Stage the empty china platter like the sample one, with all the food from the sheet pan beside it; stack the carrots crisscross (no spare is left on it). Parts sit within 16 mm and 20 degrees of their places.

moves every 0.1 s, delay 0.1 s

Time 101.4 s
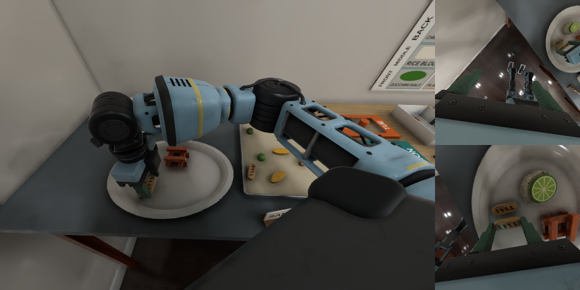C545 R454595307500600500504500600055e528547330 L411527249501600499584500554110e375509191 E468545

R499512499
R500511500
R500509500
R500506500
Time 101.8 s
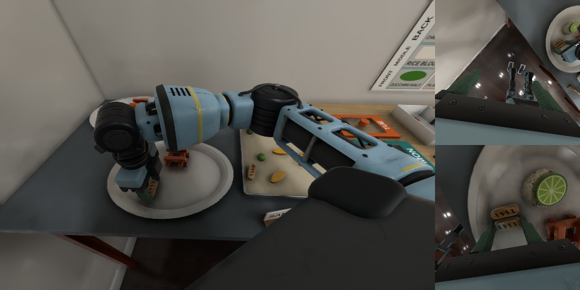C545 R454601307500600500504500600055e528549329 L411527249501600499584500554110e375509191 E468545

R500503500
R500501500500500500511
hold
hold
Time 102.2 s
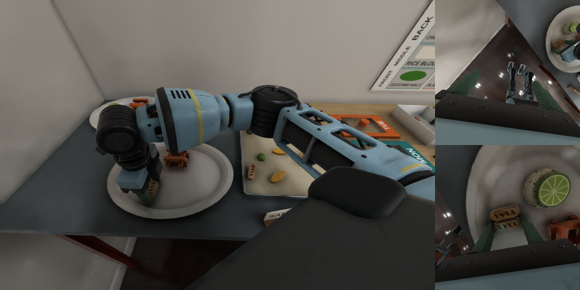C545 R454602307500600500504500600064e528550329 L411527249501600499584500554110e375509191 E468545

hold
R500500500
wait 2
R500492500
R500484500
R500478500
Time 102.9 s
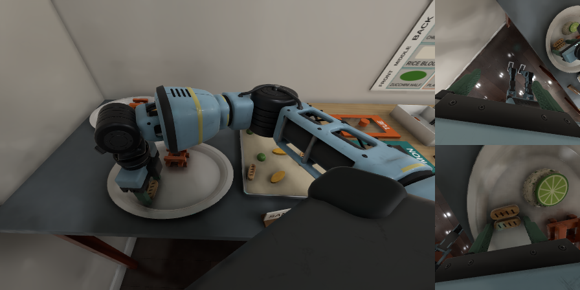C545 R454599307500600500504500600066e528550329 L411527249501600499584500554110e375509191 E468545

R502477500500500500497
R513477503500501500500e512486505
R527479507500503500500e524487509
R539485510500503500500e538493512
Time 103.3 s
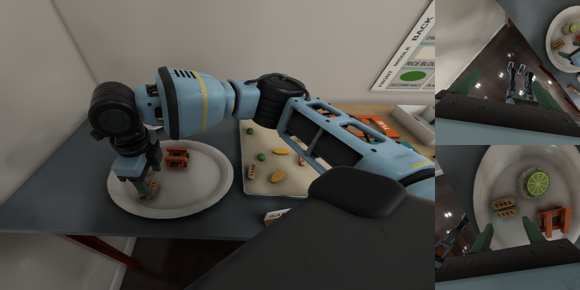C545 R458590308500600501505499600063e530545331 L411528249501600499584500554110e376509191 E468545

R547493512499503500500e545499511
R550497513500504500500e551500509
R551499512500504500500
R551500512500503499500
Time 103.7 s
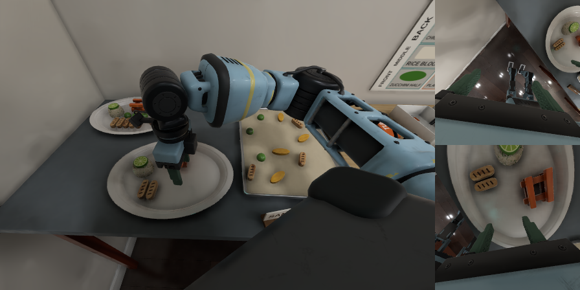C545 R478587313499600500511500599063e548543335 L411528249501600499584500554110e375509191 E468545

R550500513500503499500
R550500513500504500500
R550500513499504500500
R551501513499504499500
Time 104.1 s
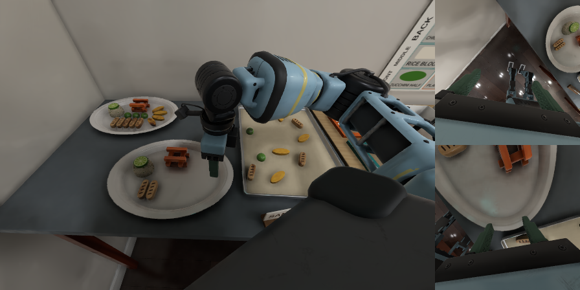C545 R500587319499600500516500599063e572544335 L411528249501600499584500554110e375509191 E468545

R551500513500504499500e554495482
R550500512500503499500
R550500512500503499500
R551500513500504500500
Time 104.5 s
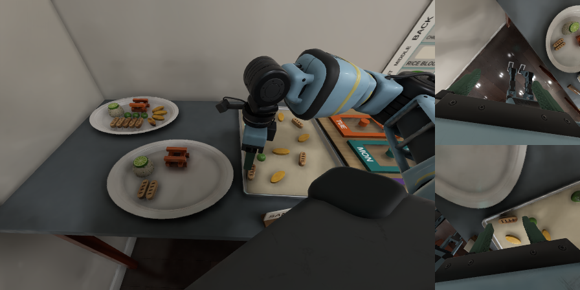C545 R522586325500600500521500598063e596543327 L411527249501600499584500554110e375509191 E468545

R551500513500504500500
R551500513500504499500
R550501513500504499500
R550503512500503500500
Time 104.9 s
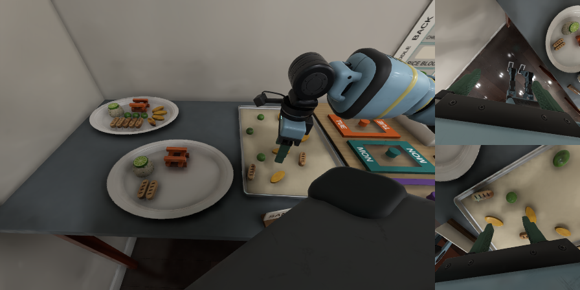C545 R545586331500600500527500596063e617541313 L411527249501600499584500554110e375509191 E468545

R549505512500503500500
R541509510501503499500
R531512508501503499500
R517508505
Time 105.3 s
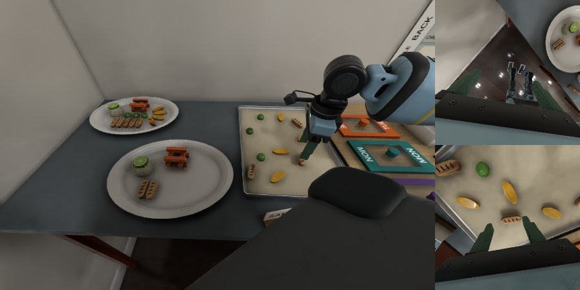C545 R564590336500600500532500595063e629539297 L411527249501600499584500554110e375509191 E468545

hold
R500500500
hold
R500501500500501500500
R498506499500504500500
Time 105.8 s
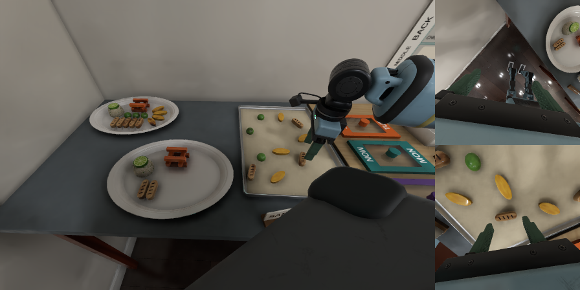C545 R567591336500600500533500595063e631538294 L411527249501600499584500554110e375509191 E468545

R496512497499506500500
R497515498499504500500
R499516499
R500515500
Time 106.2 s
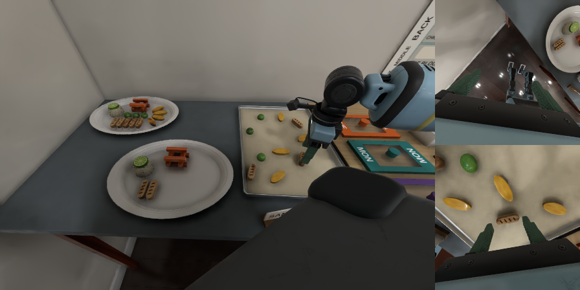C545 R566595336500600499538501592063e631538295 L411527249501600499584500554110e375509191 E468545

R500513500
R500509500
R500506500
hold
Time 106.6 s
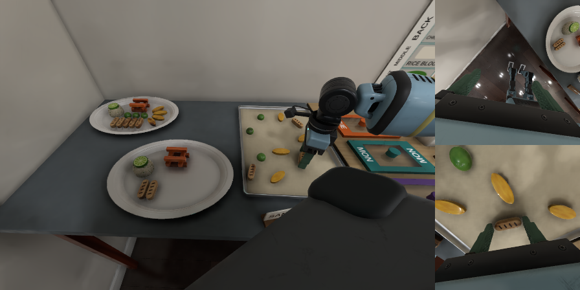C545 R566601335500600499538501592063e631538295 L411527249501600499584500554110e375509191 E468545

hold
R500500500501500500497
R500500500501500500496
R500500500500500500497
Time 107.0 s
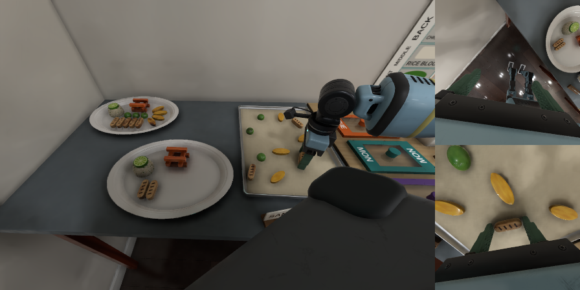C545 R566602336500600500538500592059e631538295 L411527249501600499584500554110e375509191 E468545

hold
R500500500500500500497
hold
hold
hold
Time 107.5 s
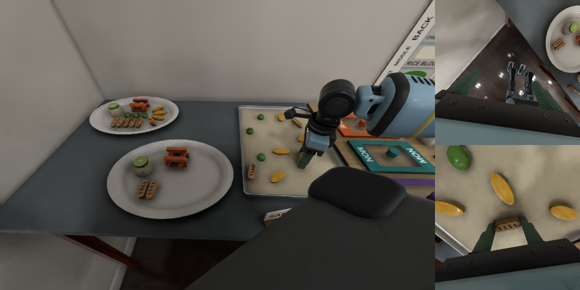C545 R566602336500600500539500592055e631538295 L411527249501600499584500554110e375509191 E468545

R500491500
R499482500
R492474498500499500500
R482470495499497500500
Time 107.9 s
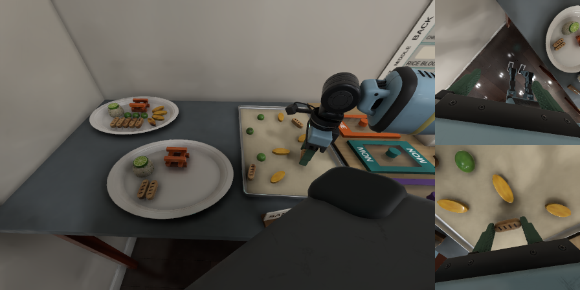C545 R565596335500600500538500592055e631538295 L411527249501600499584500554110e375509191 E468545

R469475492499496500500
R458483490500496500500
R452491488500496500500e470506538
R450496487500496500500e465503539
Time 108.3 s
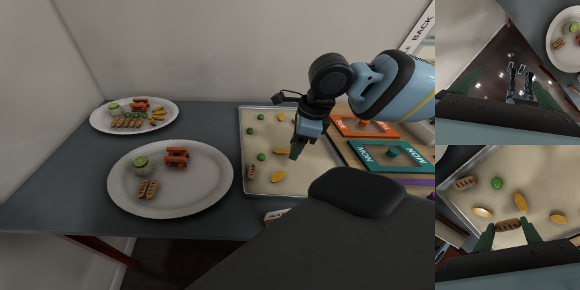C545 R550587331500600500533500594055e624540304 L411527249501600499584500554110e375509191 E468545

R450499487500495500500
R450500487500495500500
R450500487500496501500
R450501487500496501500
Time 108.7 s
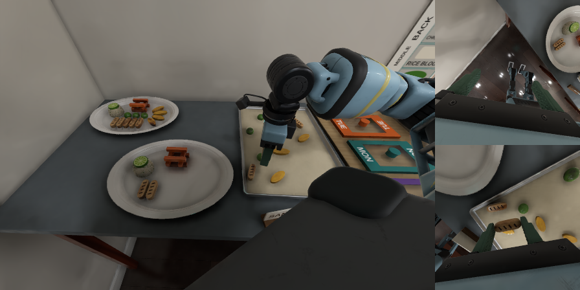C545 R526586325500600500526500597055e602543324 L411527249501600499584500554110e375509191 E468545

R451500487500496500500
R451500487499495500500e448500521
R450500487499495501500
R450500487500496501500
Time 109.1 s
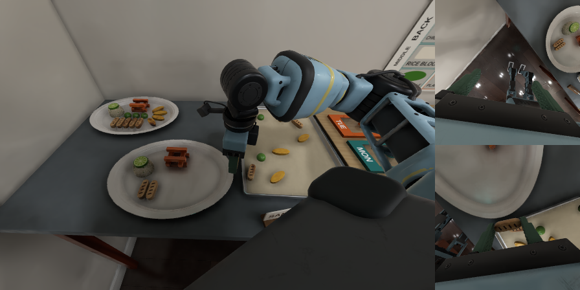C545 R507587320501600499519500598055e585544332 L411528250501600499584500554110e375510191 E468545

R450500487500496500500
R451500488500495500500
R451501487500495501500e448498501
R451502487500496501500e450497498
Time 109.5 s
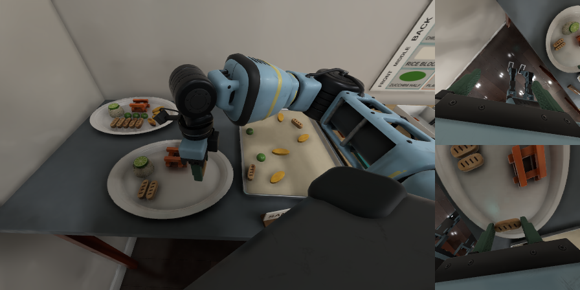C545 R482587313501600499512501599055e555544336 L411528250501600499584500554110e375509191 E468545

R451505487500496501500
R453510488500495501500
R463516491500496500500
R475520493500497500500
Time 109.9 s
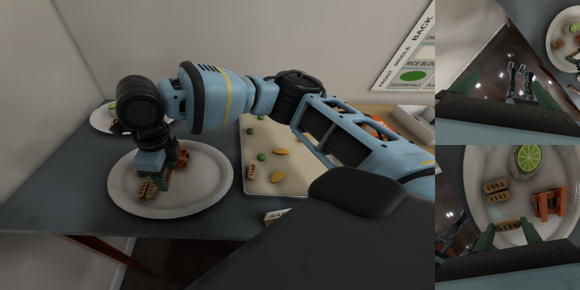C545 R464590308500600499506501600055e539544334 L411528249501600499584500554110e375509191 E468545

R488514497
R496505499501499501500
R500500500
hold
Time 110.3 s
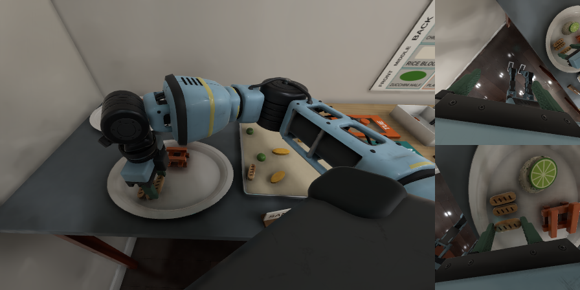C545 R459594307500600500504500600055e532547331 L411527249501600499584500554110e375509191 E468545

hold
hold
R501506501
R501513501
R500515501
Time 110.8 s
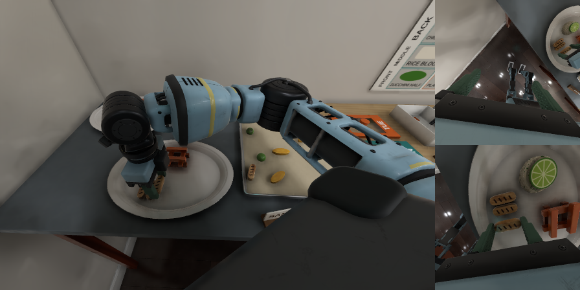C545 R460595307500600500504500600055e532548331 L411528249501600499584500554110e375509191 E468545

R500512500
R500509500
R500506500
R500504500
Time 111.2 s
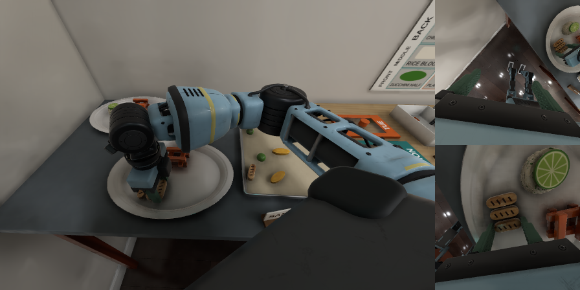C545 R460601307500600500504500600055e533551331 L411528249501600499584500554110e375509191 E468545

R500502500500500500511
hold
hold
hold
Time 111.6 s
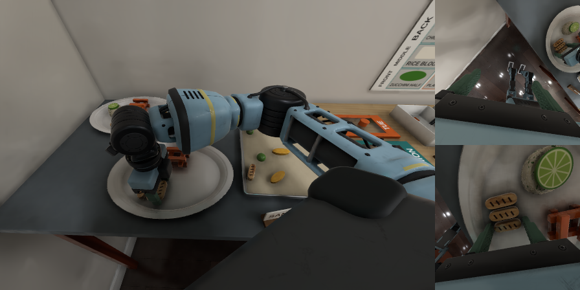C545 R460602307500600500504500600066e533551331 L411528249501600499584500554110e375509191 E468545

hold
hold
R500491500
R501481500500501501497
R509474502500502501500e509484504
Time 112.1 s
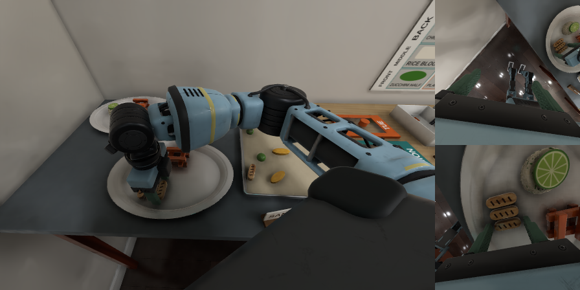C545 R460599307500600500504500600066e533551331 L411528249501600499584500554110e375509191 E468545

R520472504500502500500
R532476508500503500500
R542486510499505500500
R547493511499505500500
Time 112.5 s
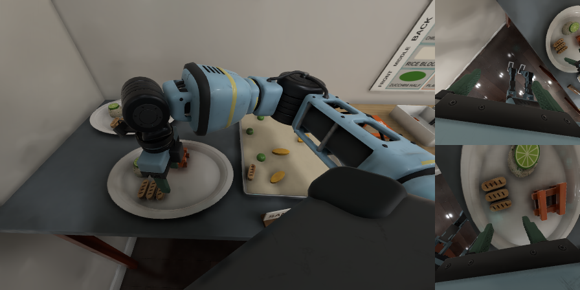C545 R470589310499600500508500600063e541545334 L411528250501600499584500554110e375509191 E468545

R548497511500504499500
R548499510500504499500e550497501
R547500510500505500500
R548501511500505500500
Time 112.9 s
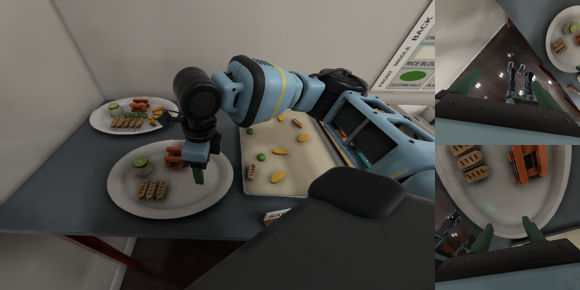C545 R491587314499600500515500599063e562544336 L411528249501600499584500554110e375509191 E468545

R548501511500504499500
R548503511500504499500
R547505511500505499500
R540508509500504499500
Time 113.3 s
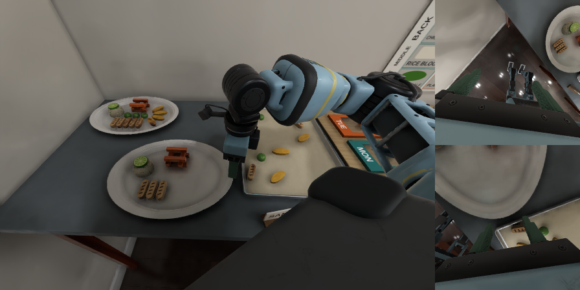C545 R512588319499600500522500597063e585544332 L411527249501600499584500554110e375509191 E468545

R531510507500503500500
R517508504
hold
hold
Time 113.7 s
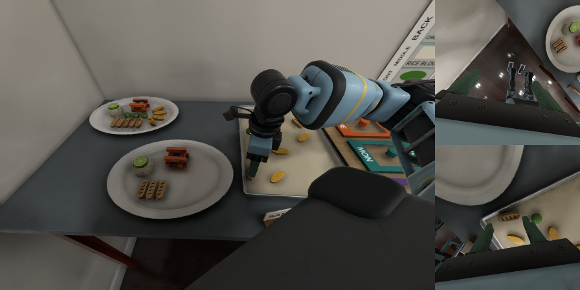C545 R523591322499600500526500597063e600545325 L411527249501600499584500554110e375509191 E468545

hold
R500510501500502499500
R501519502500504499500
R500521502500503499500e500504500
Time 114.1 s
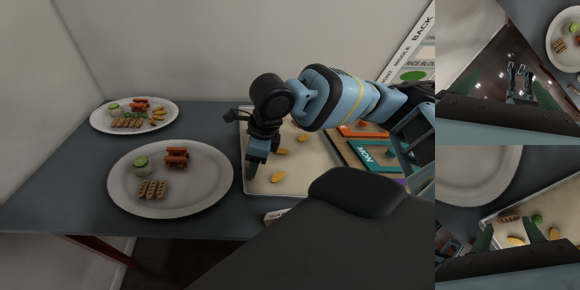C545 R523594322500600500528500596063e600546325 L411527249501600499584500554110e375509191 E468545

R500517501
R500512500
R500508500
hold
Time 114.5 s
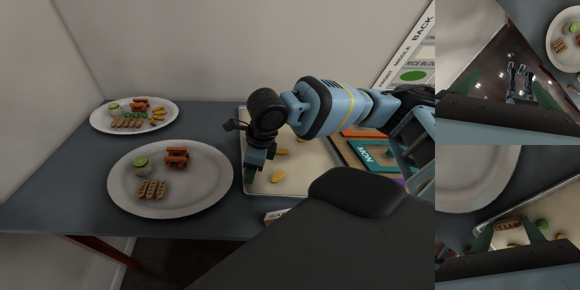C545 R523601322501600500530500596063e600548325 L411527249501600499584500554110e375509191 E468545

R500501500
R500500500500500500497
hold
hold
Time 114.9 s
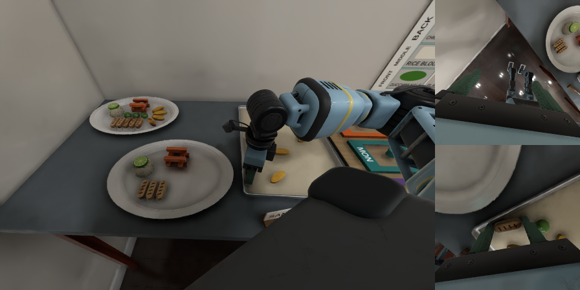C545 R523602323501600500530500596060e600548325 L411527249501600499584500554110e375509191 E468545

R500500500500500500497
hold
R500500500500500500497
hold
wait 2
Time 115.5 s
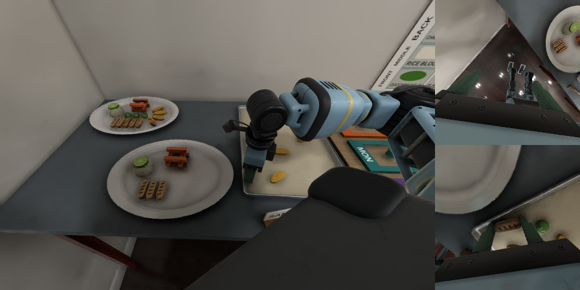C545 R523602323501600500530500596055e600548325 L411527249501600499584500554110e375509191 E468545

hold
R500492500500500501500
R498482499
R490475497500498500500
R481473494500496500500
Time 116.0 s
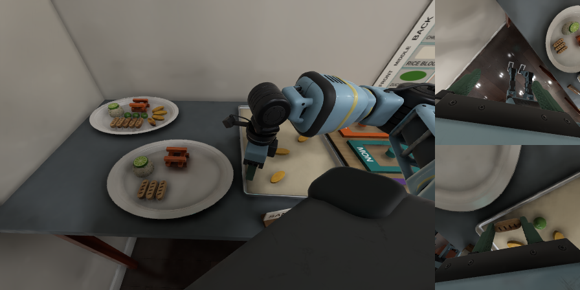C545 R522597322500600500529500596055e600547325 L411527249501600499584500554110e375509191 E468545

R470477492500495500500
R461485490500495500500
R457493489500495500500e453497517
R456497489500494500500e451497513
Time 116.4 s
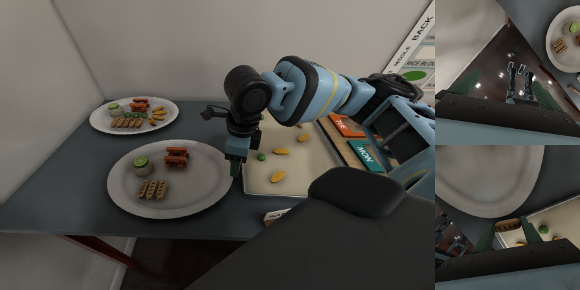C545 R508588318500600500522500598055e586545331 L411527249501600499584500554110e375509191 E468545

R456499488500494500500e452499510
R457500488500495500500e454500507
R457501489500494500500e455501504
R457501489500494501500e455500500
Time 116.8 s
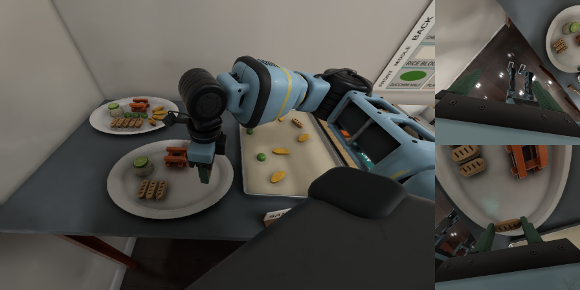C545 R489588313500600500514500599055e565544336 L411527249501600499584500554110e375509191 E468545

R457504488500494501500
R459509489500495500500
R465514491500495500500
R473517493500496501500
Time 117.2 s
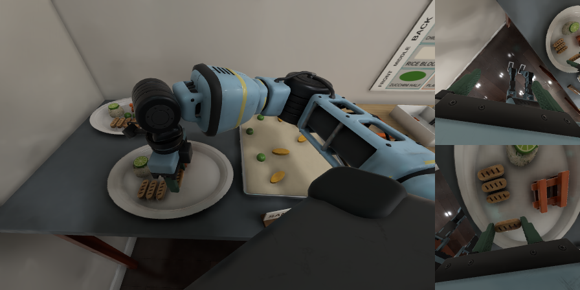C545 R471591308501600500505500600055e545545335 L411528249501600499584500554110e375509191 E468545

R486512496500498501500
R496504499
hold
hold
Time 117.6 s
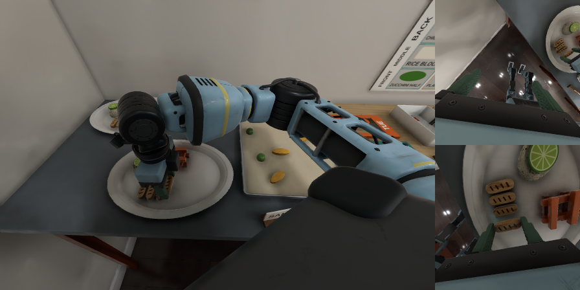C545 R465595307500600500502500600055e538548333 L411528249501600499584500554110e375509191 E468545

R500506500
R500512500
R500513500
R500511500
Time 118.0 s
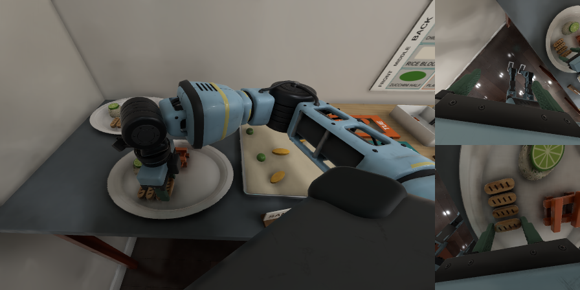C545 R466598307500600500502500600055e538549333 L411528249501600499584500554110e375509191 E468545

R500509500
R500507500
hold
R500501500500500499511
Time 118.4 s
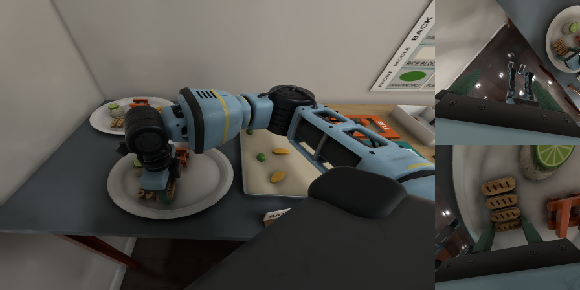C545 R466602307500600500502500600055e538552333 L411528249501600499584500554110e375509191 E468545

hold
hold
hold
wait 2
R500492500500500501500
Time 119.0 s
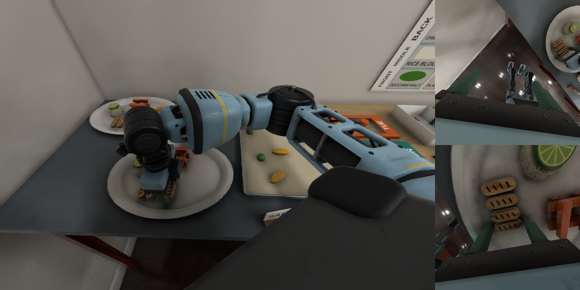C545 R465602307501600500502500600066e538552333 L411528249501600499584500554110e375509191 E468545

R502483501500499501497
R508475505500498501500e509484504
R517472510500497500500
R529476520500496500500
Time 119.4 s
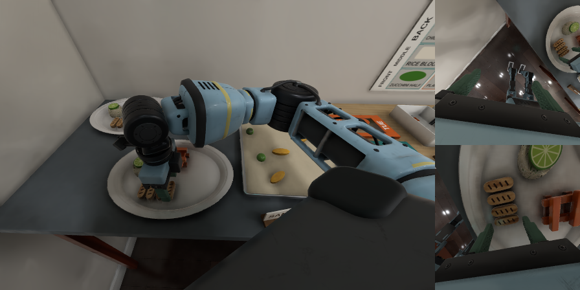C545 R468593308499600500500500600063e542546334 L411528249501600499584500554110e375509191 E468545

R540485527500495500500
R546493531500495500500
R547498531500495499500
R547500531500496499500e550497496
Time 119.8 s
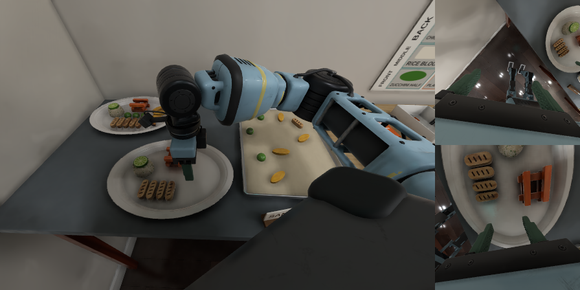C545 R483587318499600500494500600063e558545336 L411527249501600499584500554110e375509191 E468545

R547500531500496499500e551496493
R547500531500495500500
R547501530500495500500
R547500531500495500500
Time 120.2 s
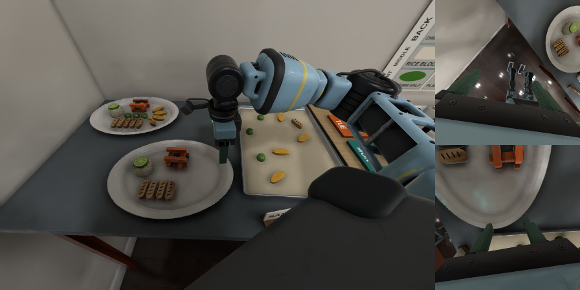C545 R503588332499600500487500599063e580544333 L411528250501600499584500554110e375510191 E468545

R546500531500495499500
R546500531501495499500
R547500532501495499500
R547500531500495500500
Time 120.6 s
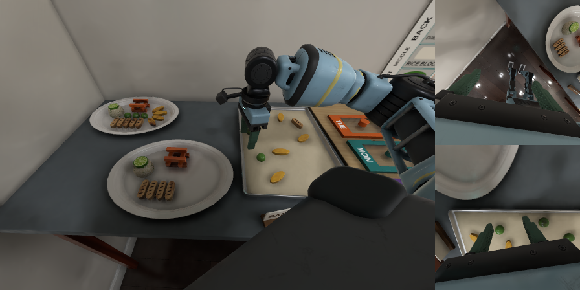C545 R524588346499600500479500598063e598544326 L411528249501600499584500554110e375509191 E468545

R547500531500495500500e526495483
R546500531500495500500e523494484
R546500531501495500500
R546501531501495499500
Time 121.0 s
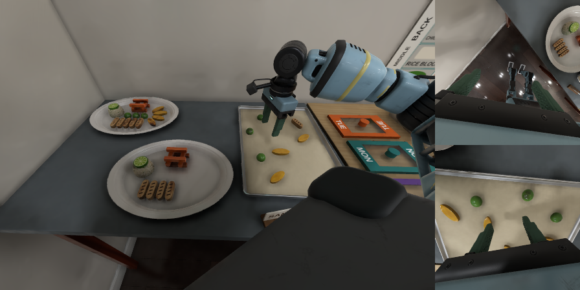C545 R544588360499600499472500596063e609542319 L411528249501600499584500554110e375509191 E468545

R547501531500495499500
R547502530500495500500
R545505529501495500500
R537509525501496499500
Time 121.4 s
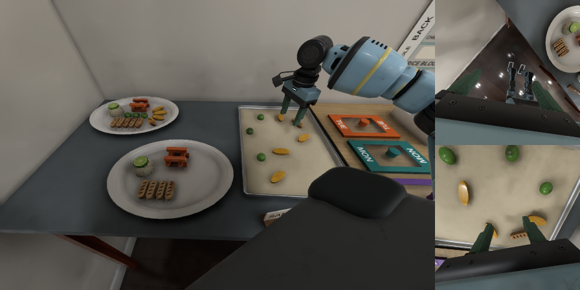C545 R564588374499600499465500594063e614542315 L411527249501600499584500554110e375509191 E468545

R527511518500497499500
R513507510500498500500
hold
R499500500
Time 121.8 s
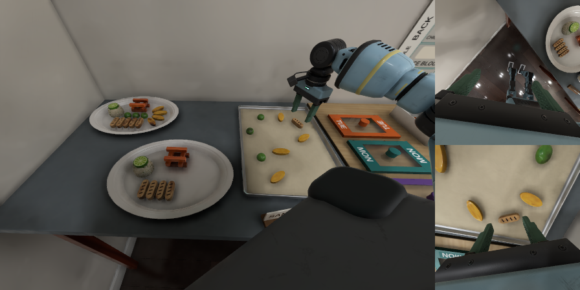C545 R577592382499600499460500592063e614543315 L411527249501600499584500554110e375509191 E468545

R500500500
R500502500
R501510501500501499500
R502517502501502499500
